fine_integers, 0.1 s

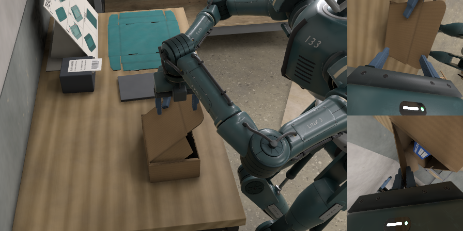R 486 -23 129, 31 91 -29, -63 -4 -78, 8. L 474 93 215, -1 -23 -97, -100 -3 1, 82. Base. Camera 586 1024 970, -8 -76 -64, -99 12 -2
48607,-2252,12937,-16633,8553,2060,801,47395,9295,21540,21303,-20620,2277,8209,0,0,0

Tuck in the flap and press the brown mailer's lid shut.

48674,-2253,12709,-16634,8607,2099,404,47578,8514,21545,21425,-20768,2142,8209,2,1,0
